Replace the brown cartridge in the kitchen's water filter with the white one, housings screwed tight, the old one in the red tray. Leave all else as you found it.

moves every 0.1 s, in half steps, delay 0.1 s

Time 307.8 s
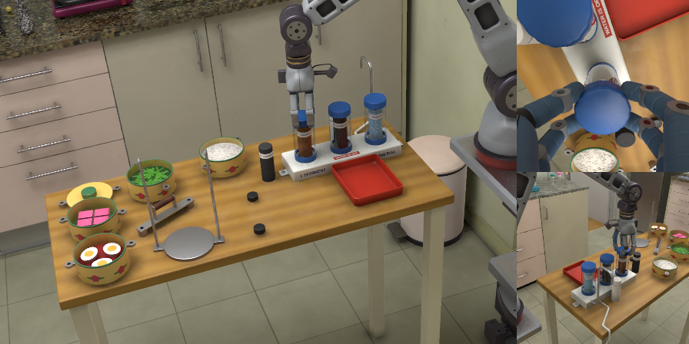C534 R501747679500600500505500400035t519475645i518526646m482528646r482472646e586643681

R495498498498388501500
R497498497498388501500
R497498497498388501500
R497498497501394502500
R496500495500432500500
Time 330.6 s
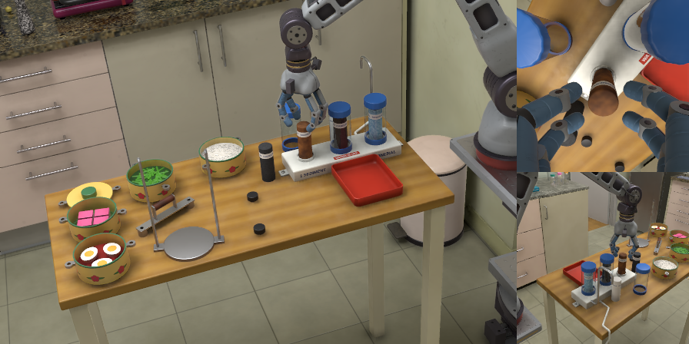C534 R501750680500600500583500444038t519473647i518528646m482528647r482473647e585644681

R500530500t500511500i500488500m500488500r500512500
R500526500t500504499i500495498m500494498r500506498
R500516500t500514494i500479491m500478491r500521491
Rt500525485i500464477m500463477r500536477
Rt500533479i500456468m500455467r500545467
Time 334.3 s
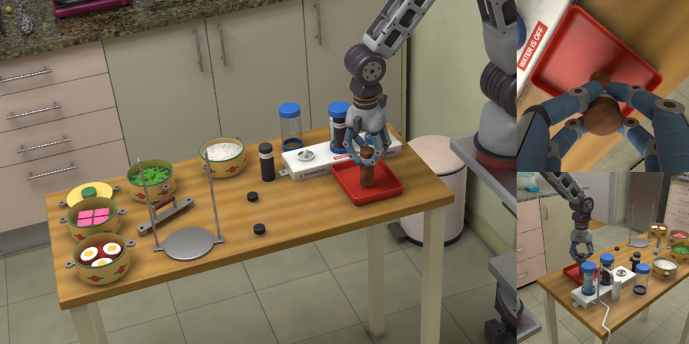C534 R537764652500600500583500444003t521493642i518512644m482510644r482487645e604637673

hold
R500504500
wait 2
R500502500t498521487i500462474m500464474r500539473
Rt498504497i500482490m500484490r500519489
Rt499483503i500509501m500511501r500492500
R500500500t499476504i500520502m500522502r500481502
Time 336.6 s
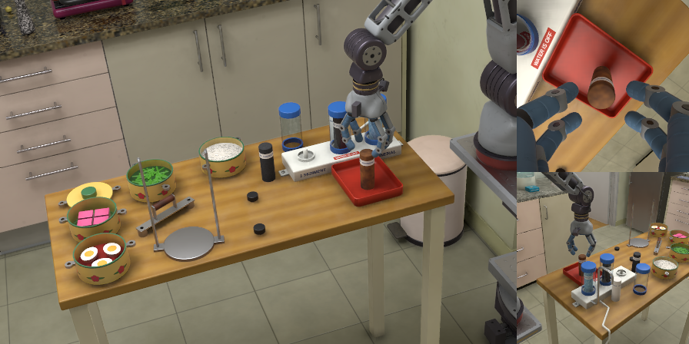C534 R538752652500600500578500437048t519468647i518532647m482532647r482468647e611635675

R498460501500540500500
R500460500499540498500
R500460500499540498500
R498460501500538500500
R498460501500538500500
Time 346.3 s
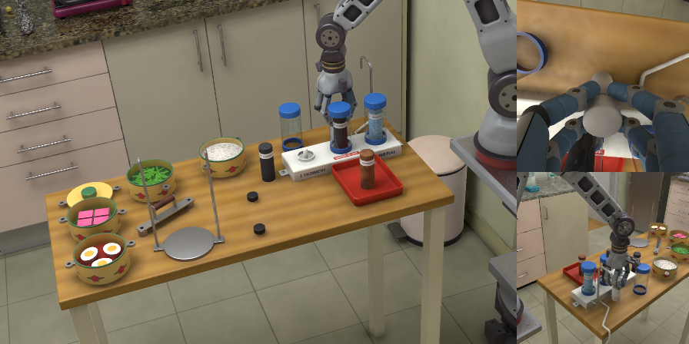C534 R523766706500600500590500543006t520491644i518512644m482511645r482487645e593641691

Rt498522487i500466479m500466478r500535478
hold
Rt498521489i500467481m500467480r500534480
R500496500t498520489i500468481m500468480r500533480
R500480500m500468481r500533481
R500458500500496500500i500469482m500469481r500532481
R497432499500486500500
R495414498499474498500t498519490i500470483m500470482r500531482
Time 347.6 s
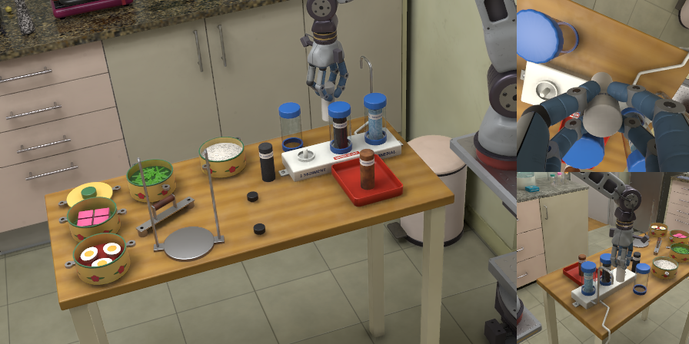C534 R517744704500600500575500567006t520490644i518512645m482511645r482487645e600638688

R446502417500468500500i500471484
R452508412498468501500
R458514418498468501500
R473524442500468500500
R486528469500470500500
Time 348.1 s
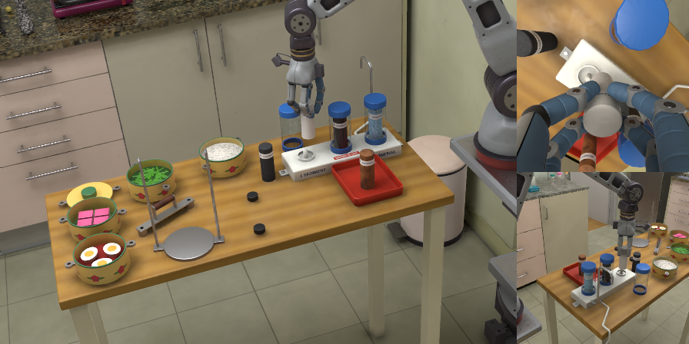C534 R503746684500600500551500586006t520490644i518512645m482511645r482487645e588642682

R494520487498480501500
hold
hold
hold
hold
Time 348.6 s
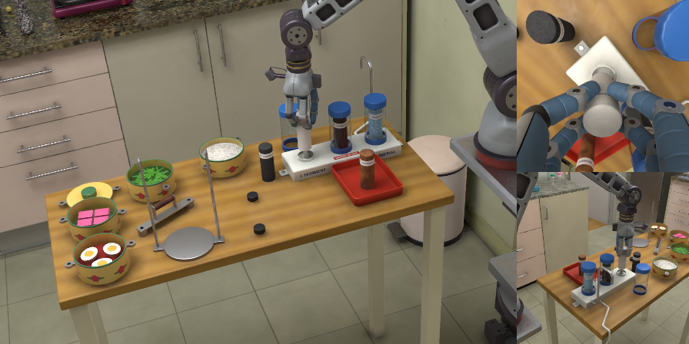C534 R501750679500600500538500593006t520490644i518512645m482511645r482487645e585644681

hold
R501504502
R503508503
R503512501
R500512500
R500512500
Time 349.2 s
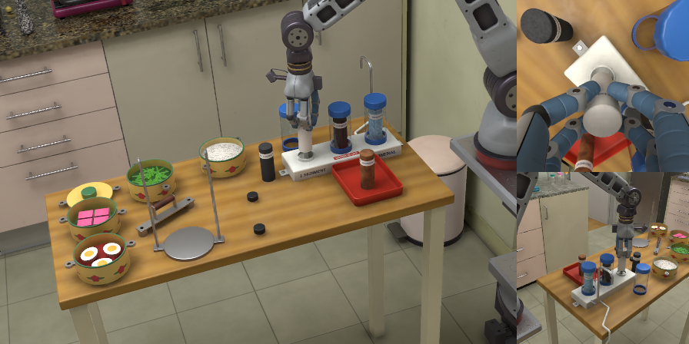C534 R501752680500600500538500593006t520490644i518512645m482511645r482487645e585644681

R500510500
R500510500
R499512498
R499512498
R499514498
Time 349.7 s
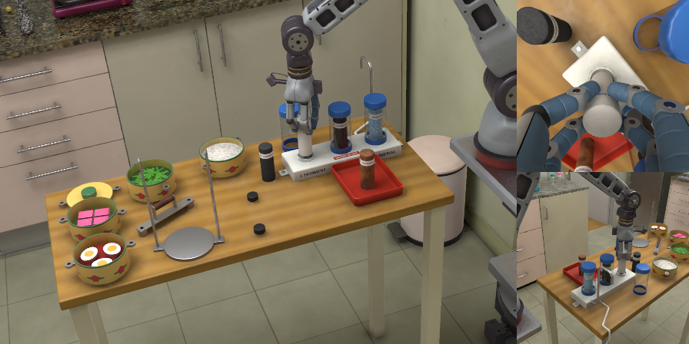C534 R501754680500600500538500593006t520490644i518512644m482511645r482487645e583644681

R500514500
R500514500
R500514500
R500514500
R500512500
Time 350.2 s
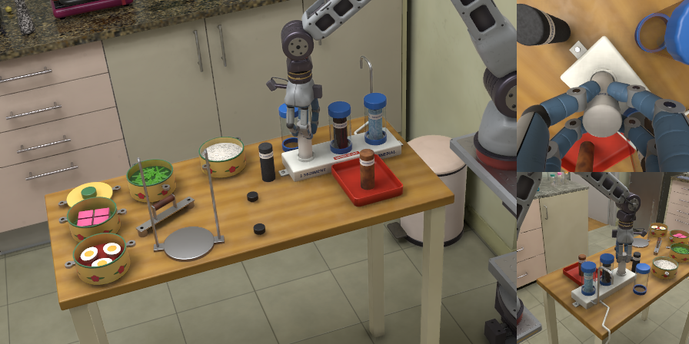C534 R501757680500600500538500593006t520490644i518512644m482511645r482487645e582645681

R500512500
R502516499
R502520499
R500500500t498519490i500470483m500470482r500531482
hold
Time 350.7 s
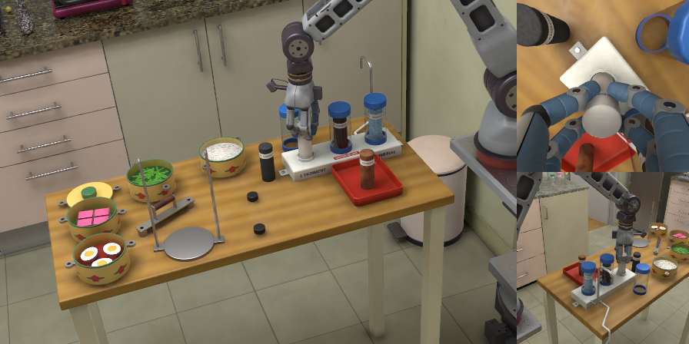C534 R501758680500600500538500593006t521491644i518512644m482511645r482487645e581645681

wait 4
R502500499
R502498499
hold
hold
Rt498514492i500474486m500475486r500526486
Rt499496500i500496497m500496497r500505497
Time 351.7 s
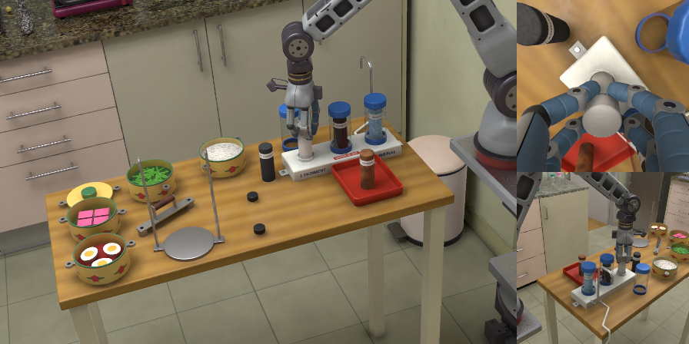C534 R501758680500600500538500593006t521491644i518512644m482511645r482487645e582645681

Rt499474503i500522502m500523502r500479502
Rt499467502i500532502m500533502r500469501
Rt498467501i500535502m500536501r500466501
R500496500t499485500i500519500m500519500r500481500
R500482500t499496500i500506500m500506500r500494500
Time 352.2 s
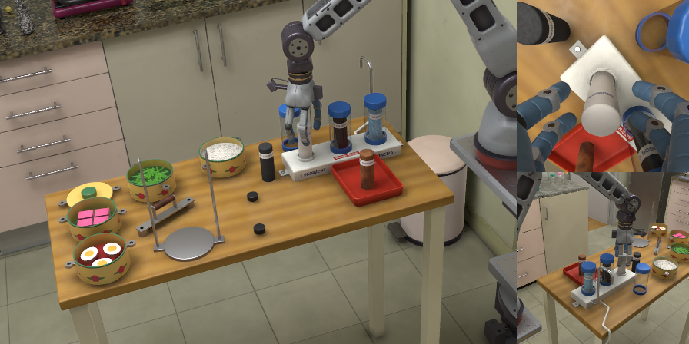C534 R501758679500600500538500593070t519456646i518542647m482542647r482458647e582645681

R498464501
R498442501500494500500
R498430505500488500500t500501500i500499500
R493434523500476500500
R485450544500468500500
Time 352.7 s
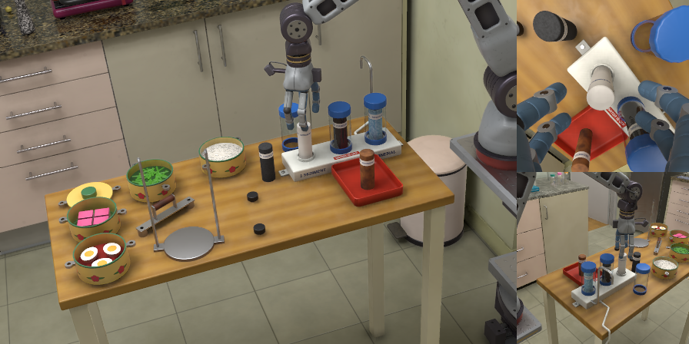C534 R501744680500600500532500595073t519455647i518544647m482544647r482456647e586643681

R477468568500464500500
R473484583500462500500
R472504588500462500500
R475516580500464500500
R481526555500464500500
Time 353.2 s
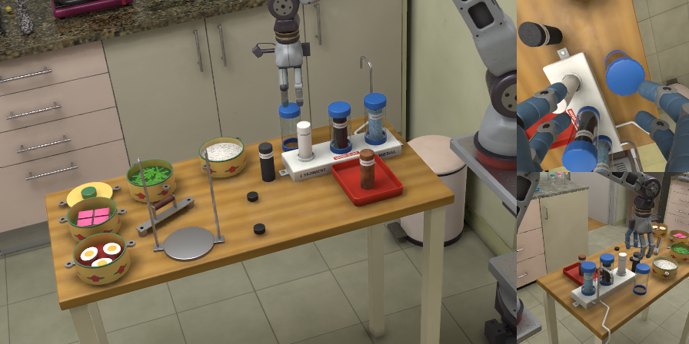C534 R495740700500600499499501600072t519456647i518544647m482544647r482456647e584644687

R489528529501466502500
R496518511503478501500
hold
R500500500500498500500
hold
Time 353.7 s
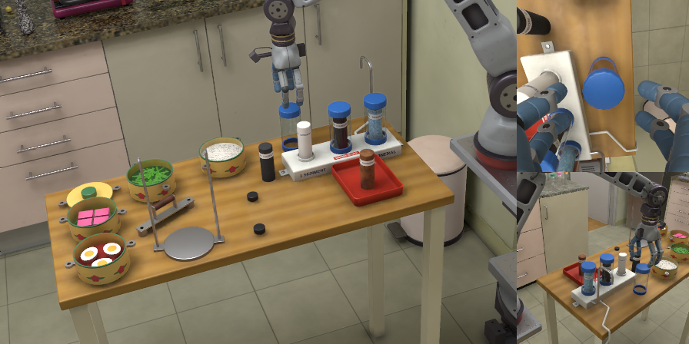C534 R493744706500600500479500598072t519456647i518544647m482544647r482456647e580647691

hold
R500514500t500502500i500498500m500499500r500502500
R500530500t500505500i500495500m500495500r500505500
R500542500t500508500i500491500m500492500r500509500
R500542500t500510500i500489500m500489500r500511500
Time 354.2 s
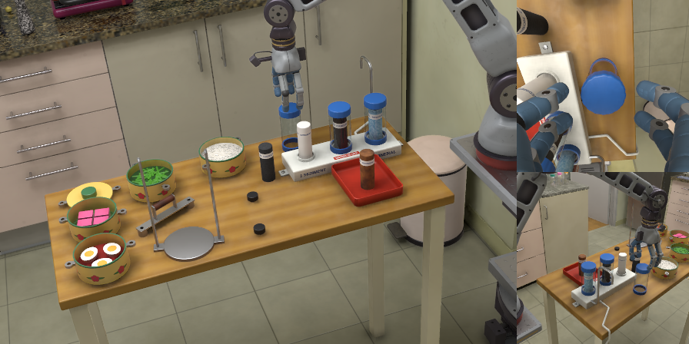C534 R493748706500600500479500598067t519459647i518542647m482542647r482458647e579647691

R500538500t500511500i500488500m500488500r500512500
R500530500i500493500m500492500r500507500
R500516500t500510498i500485497m500485497r500515497
Rt500522492i500468488m500468488r500532488
Rt500533485i500454476m500454476r500546476
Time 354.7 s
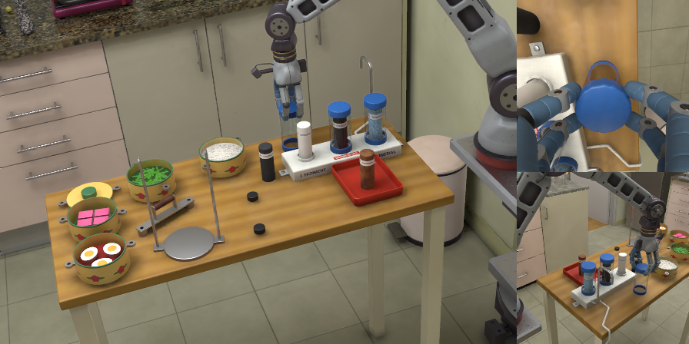C534 R493755706500600500479500598042t519471646i518529646m482529646r482471646e576649691

Rt500531487i500456478m500456478r500544478
Rt499529488i500458480m500459480r500542480
Rt499527489i500460482m500461482r500540482
Rt499526490i500461483m500463483r500538483
Ri500462484m500464484r500537484
Rt499525491i500463484
R500500500m500465485r500536484
R500496500t499524491i500464485r500536485
R500480500500498500500
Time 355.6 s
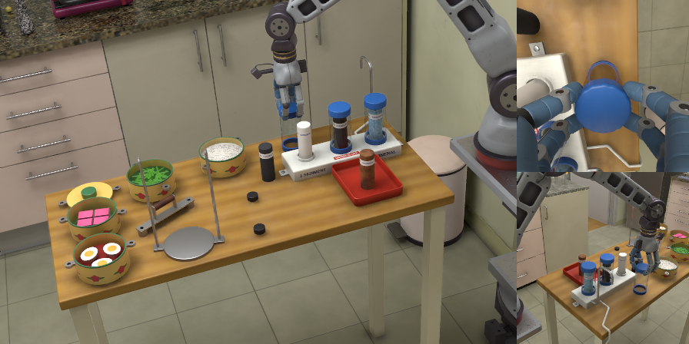C534 R493756706500600500479500598039t519473645i518528646m482527646r482473646e576649691

R500456500500492500500
R500428500500480500500
R500406500500468500500
R500394500500462500500
R501394497500460500500
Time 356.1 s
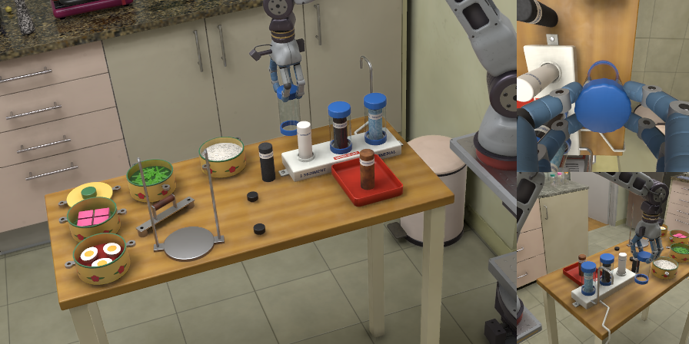C534 R493739706500600500462500593039t519473645i518528646m482527646r482473646e580646691

R504404485500462500500
R510418464500462500500
R520440438500462500500
R527460415500462500500
R530482407499460498500
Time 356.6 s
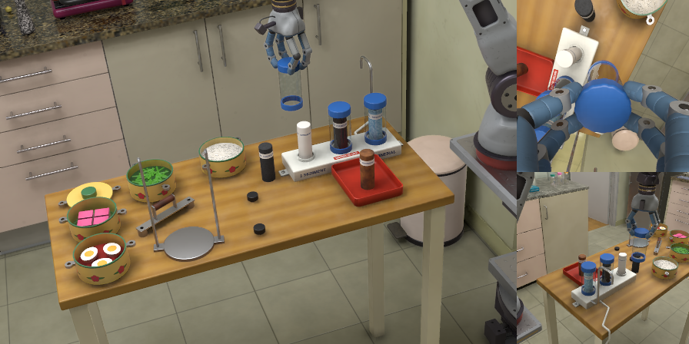C534 R496718696499600500432499574039t519473645i518528646m482527646r482473646e588642687

R528498412499460498500
R520514438500462500500
R513522465500466500500
R505518487500478500500
hold
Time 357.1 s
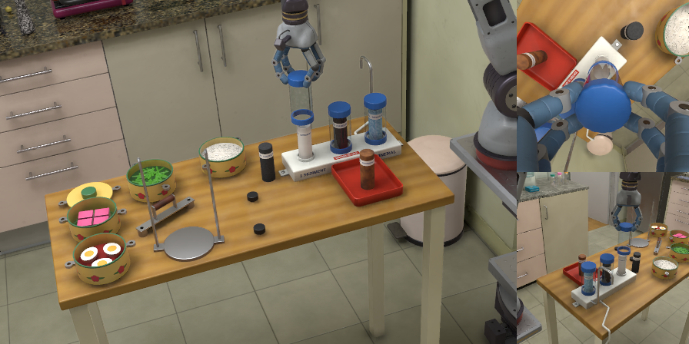C534 R501720680500600501412500547039t519473645i518528646m482527646r482473646e594640681

hold
R498498501497500499500
hold
R500500500500500500500
hold
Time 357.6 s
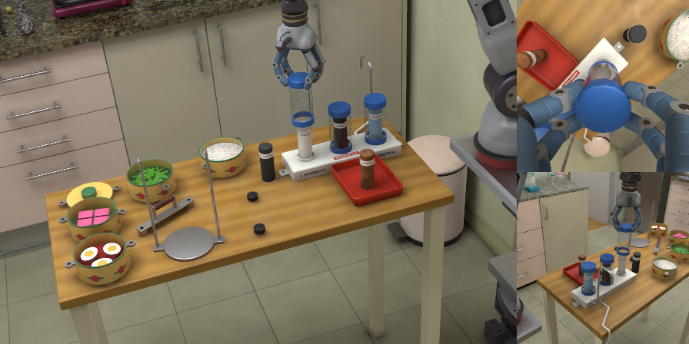C534 R501720679500600500411500545039t519473645i518528646m482527646r482473646e594640681

R500502500
R500514500
R500532500
R500550500
R501562502
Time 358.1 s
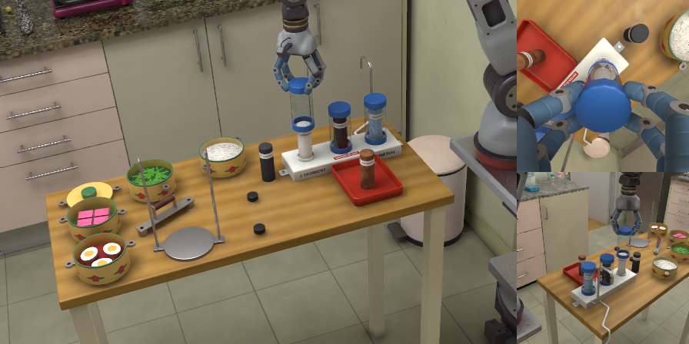C534 R501725679500600500411500545039t519473645i518528646m482527646r482473646e593640681

R503568501
R502568499
R500558500
R500544500
R500530500i501464484m501465485r501536484
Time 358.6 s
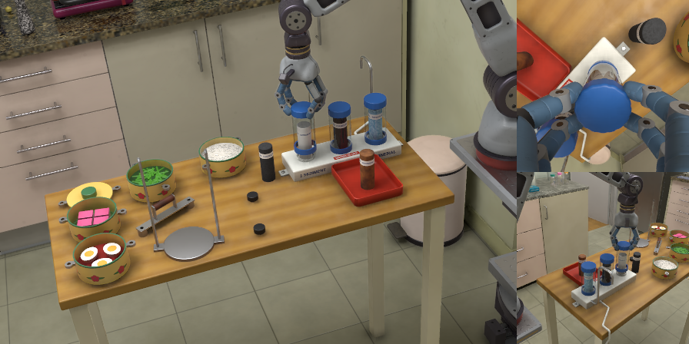C534 R501742679500600500411500545039t519473645i518528646m482527646r482473646e588642681

R500518500i501464484m501465485r501536484
R500512500i501464484m501465485r501536484
R500510500i501464484m501465485r501536484
R500506500i501464484m501465485r501536484
Ri501464484m501465485r501536484
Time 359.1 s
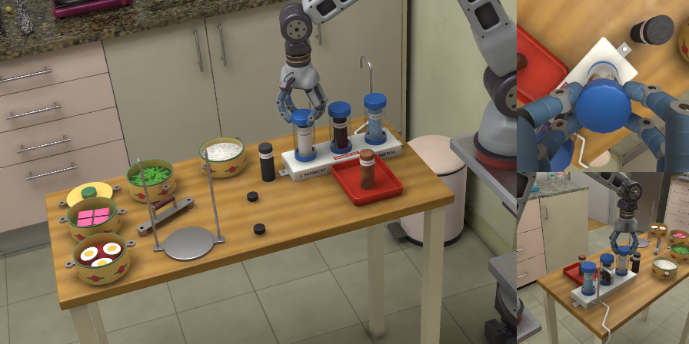C534 R501746679500600500411500545039t519473645i518528646m482527646r482473646e586643681

R502504499i501464484m501465485r501536484
Ri501464484m501465485r501536484
R502504499500508500500t499528489i501458480m501459481r501541480
R502504499500546500500t499533485i501452474m501453475r501547474
R502504499500586500500t499534484i501451473m501452473r501548473
R500504500500606500500i501451472m501452473r501548472
R500504500499612498500i501451472m501452473r501548473
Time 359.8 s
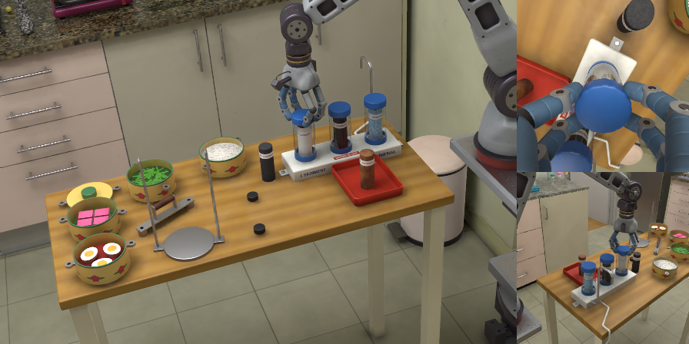C534 R501746679500600500436500577038t519474645i518528645m482527646r482473645e587643681

R500504500499614498500i501451472m501452473r501548473
R502504499500612500500i501451472m501452473r501548472
R502504499500612500500i501451472m501452473r501548472
R500504500500612500500i501451472m501452473r501548472
R500504500499612498500i501451472m501452473r501548472
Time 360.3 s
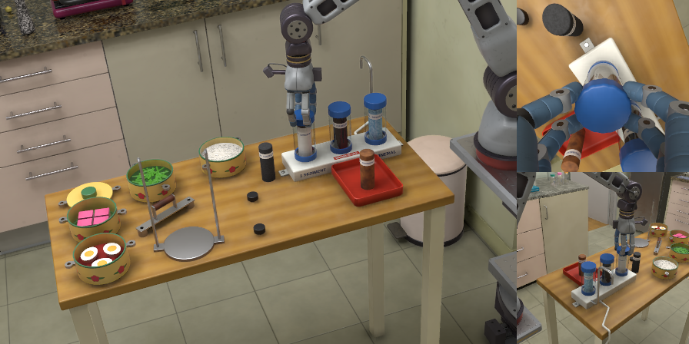C534 R501746679500600500532500595038t519473645i518528645m482527646r482473645e587643681

R500504500499612498500i501451472m501452473r501548472
R502504499500614500500i501451472m501452473r501548472
R502504499502606499500i501451472m502452473r501548472
R502504499499568498500i502451472m502452473r502548472
R501504502499526498500i502451472m502453473r502548472
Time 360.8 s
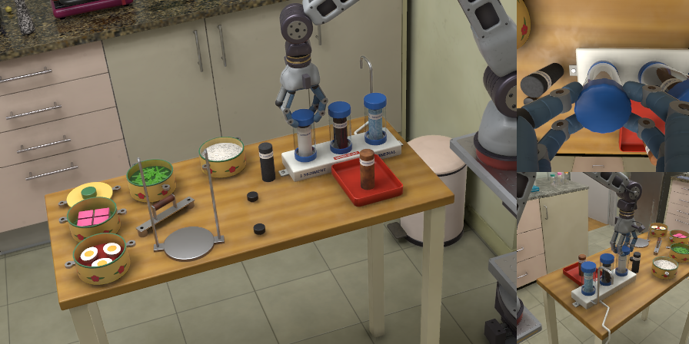C534 R501746679500600500596500528038t519473645i518528645m482527646r482473645e586643681

Ri502451472m502453473r502548472
Ri502451472m502452473r502548472
R502504499t499526489i501461482m501462482r501539482
R502502499t500509497i501485496m501486496r501514496
R502500499t500499500i500500501m500500501r500500501
Rm500501500
R500500500i500501500r500501500
Rt500500499m500500499r500501499
R500500500500492500500t500498500i500502499m500502500r500499499
